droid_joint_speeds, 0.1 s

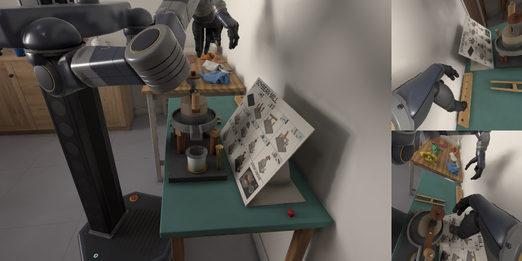R joints 10 104 -60 88 107 -83 0, 352 100 1134, -3 -1 -100, 6 100 -1, 32, tips 15 24 124, 24 70 125, 6 70 125, -10 40 66, -21 39 60. L joints 93 92 -56 84 114 -95 -36, 380 449 1096, 0 0 -100, -81 59 0, 68, tips 15 -5 124, 24 -88 125, 6 -88 125, -10 -40 66, -22 -39 59. Torso joints 514. Base. Camera 544 -669 1301, -23 83 -51, 96 26 -1

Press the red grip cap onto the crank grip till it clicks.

[0.39, 0.13, 0.09, -0.36, -0.01, -0.16, -0.04, 0.67, 0.000, 0.000, 0.000, 0.000, 0.000, 0.000, 0.000, 0.000, 0.000, 0.000, 0.000, 0.000, 0.000, 0.000, 0.000, 0.00, 0.01, 0.01, -0.01, 0.01, -0.01, -0.01, 0.30, 0.000, 0.000, 0.000, 0.000, 0.000, 0.000, 0.000, 0.000, 0.000, 0.000, 0.000, 0.000, 0.000, 0.000, 0.000, -0.004, 0.000, 0.000, 0.00]
